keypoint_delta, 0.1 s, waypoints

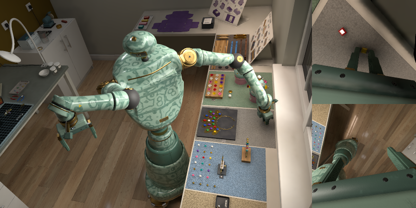R -452 812 694, 0 100 0, -90 0 -44, 110. L 500 1376 1176, 17 98 4, 23 0 -97, 22. Base. Camera 1397, -11 68 72, 99 16 0

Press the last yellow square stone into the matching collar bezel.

R499500500501501499501501500 L500503499499500502499500502 B500500500
